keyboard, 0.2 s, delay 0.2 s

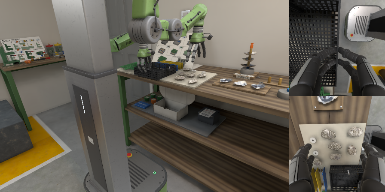R 310 231 1089, 0 100 0, -69 0 -72, 126, tips 18 -74 147, 18 74 147, -18 74 147, -18 -74 147. L -14 317 1181, 0 100 0, -69 0 -72, 0, tips 18 9 146, 18 -7 147, -18 -7 146, -18 8 147. Base. Camera 1180, -2 40 92, 100 6 0

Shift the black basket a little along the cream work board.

L> z8 thumb 0 2 0 index 0 -2 0 middle 0 -2 0 ring 0 1 0
